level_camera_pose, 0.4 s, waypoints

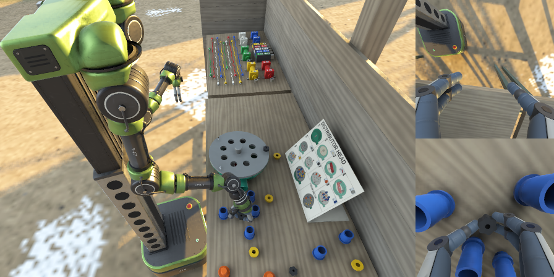R 89 1041 477, 1 100 0, -72 1 69, 21, tips 0 -17 143, 12 21 146, -12 22 146. L -247 850 1217, 0 100 0, -5 0 100, 79, tips 0 49 145, 12 -47 147, -12 -48 147. Base. Camera 1888, -5 72 69, 100 7 0
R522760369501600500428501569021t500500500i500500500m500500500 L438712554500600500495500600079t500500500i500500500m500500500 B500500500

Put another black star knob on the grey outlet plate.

R518742381501600500428501569006t500532480i500469485m500467484 L438713554500600500495500600079t500499500
